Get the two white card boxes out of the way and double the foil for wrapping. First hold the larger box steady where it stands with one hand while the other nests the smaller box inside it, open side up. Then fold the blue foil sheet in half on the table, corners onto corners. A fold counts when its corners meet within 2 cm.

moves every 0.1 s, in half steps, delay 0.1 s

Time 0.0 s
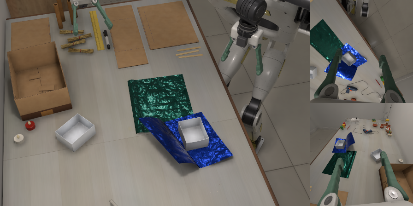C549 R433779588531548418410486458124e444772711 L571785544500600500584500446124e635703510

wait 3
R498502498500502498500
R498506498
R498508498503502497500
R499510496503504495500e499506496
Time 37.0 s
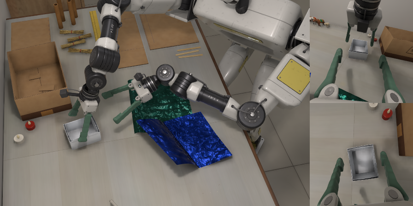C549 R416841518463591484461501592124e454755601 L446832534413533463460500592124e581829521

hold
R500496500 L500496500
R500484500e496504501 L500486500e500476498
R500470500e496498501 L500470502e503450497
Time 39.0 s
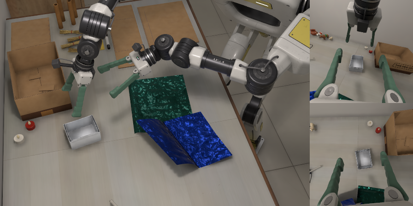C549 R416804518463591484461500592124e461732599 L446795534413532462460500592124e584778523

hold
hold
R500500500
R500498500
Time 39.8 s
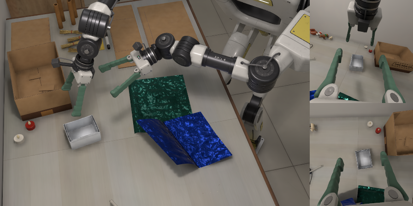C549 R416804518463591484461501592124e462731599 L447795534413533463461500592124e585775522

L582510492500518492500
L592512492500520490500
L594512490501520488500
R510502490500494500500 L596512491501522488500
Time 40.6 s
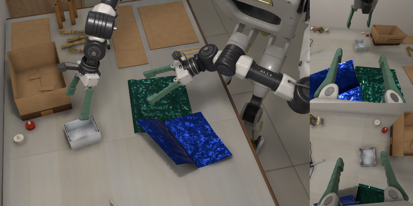C549 R422805514464591479452501588124e461731600 L485800531412545487488505599124e619779502

R564512451495462503500 L596514491501522488495
R564512451493462503500 L595516486501522488500
R564514451493464503491 L594520482501522488485
R564518453493464503500 L592524475499524487500e593478486
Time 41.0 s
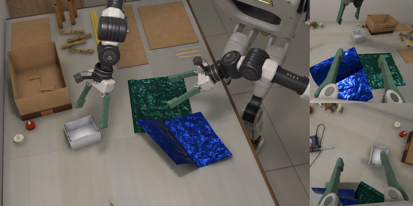C549 R437808502470589465427503569124e460731601 L508803528415553502506506600116e638777496

R563518455493462503477 L589528469499524487483
R563520457493462503500 L584532461501524488500
R562522459493464503475 L579536456501524488475
R563528465495464503500 L575538449501522488500
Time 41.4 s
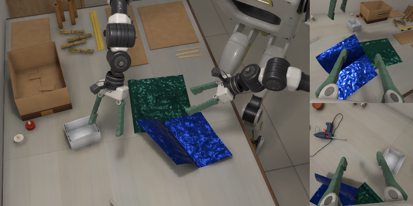C549 R451812492479586454411503546099e460734600 L527810521422560516523505597092e658774494

R558530470495466503463 L569542446501522488471
R551530474496470501500 L567544445501522488500
R543530483496474501467 L567544445499520487475
R536528485496478501500 L563550446498520489500
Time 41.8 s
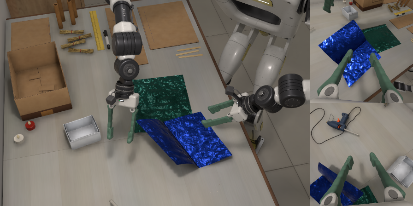C549 R463819486489584448403502524054e461739599 L542819509430566528539503592055e669771495

R533526489496480501463e498512502 L554558449500518490490
R533526489496480501500e498512502 L539570455500512492500
R533526489496480501478e498514500 L518580465499508496500e487512501
R528524492498482502500 L505576477
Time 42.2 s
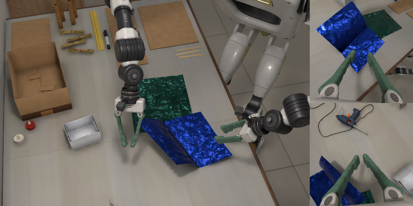C549 R470824484496583444400501509010e460742598 L552832499438570535549500587040e671771495

R520516492498486502500 L497558485
R513512497 L497536493
hold
hold
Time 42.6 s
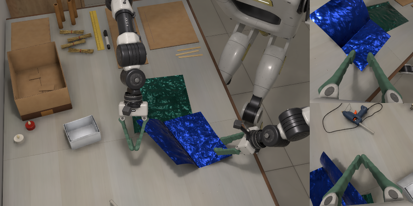C549 R474828482500582443400500500000e461744597 L552843496439570536550500586040e668775496

hold
hold
R507522504 L500518500
R516546510 L500534500
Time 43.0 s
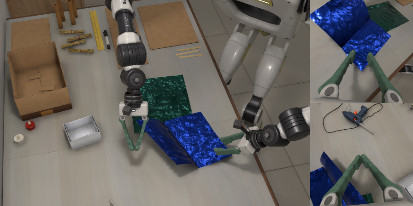C549 R474828482500582443400500501000e461744598 L552843496438571535550501586040e668775496

R524560513 L502544500
R529556517 L500542498
R542538524 L500536500
R553520530 L500526500
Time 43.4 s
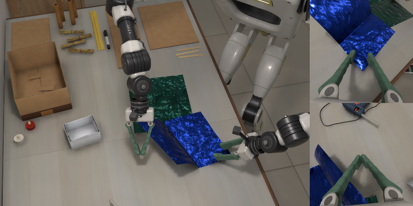C549 R480840486500582443400500501000e460751598 L552852496439571536550500586040e667778497

R558502533 L500512500
R560494536
R561486532
R559478531e500478500
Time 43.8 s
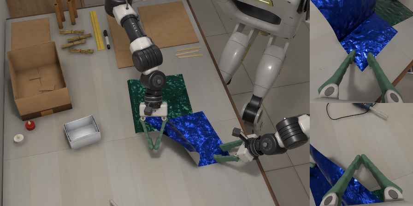C549 R492840493499582443400500501000e459751599 L552853496438570536550500586040e666779497

R555470529e505472495
R553466528
R553468528
R555472531
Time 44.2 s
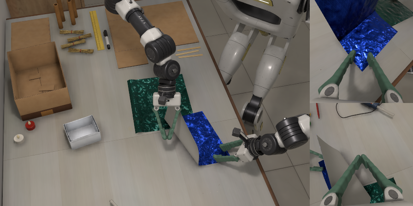C549 R505833500500582442400500501000e459747599 L552853496438570536550500586040e666779497

R556482533
R559488531
R559496531
R559500531e523488479
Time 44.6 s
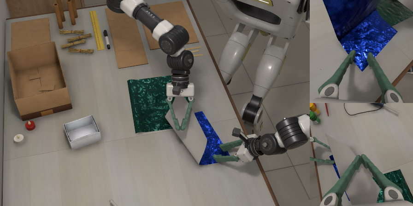C549 R517829507500582442400500501000e462744597 L552853496438570536550500586040e666779497

R556506533
R557510531
R555518531
R553524530
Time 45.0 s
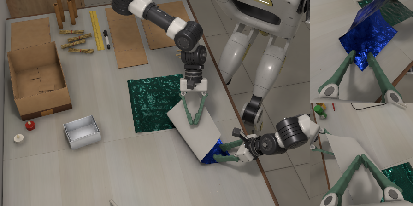C549 R529830514500582442400500501000e467743592 L552853496439570536550500586040e666780497

R551532528
R548536525
R544542524
R536548520
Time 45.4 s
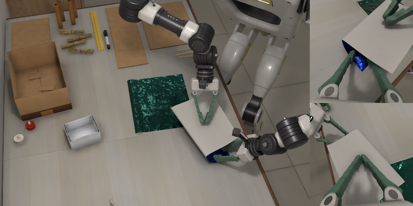C549 R540837520500582443400500501000e474747587 L552853496439570536550500586040e666780497

R524550513e517530487
R513548507e508528493
R500540498e500524500
R490532492
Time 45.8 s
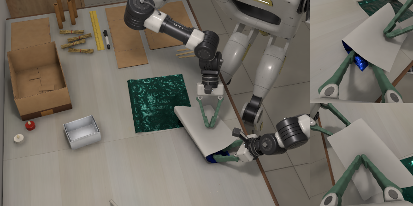C549 R545848523500582443400500501000e479754584 L552853496438570536550500586040e666780497

R479516485
R475508484
R473502482
R474502480
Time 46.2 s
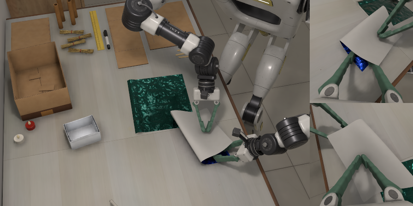C549 R541851520499582443400500501000e476756585 L552853496438570536550500586040e666780497

R476502480
R479502483
R486502491
R495500495
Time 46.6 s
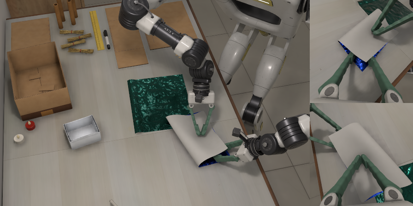C549 R536851516500582443400500501000e473757587 L552853496438570536550500586040e666780497

hold
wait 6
R502502498
R505504497
R505502497
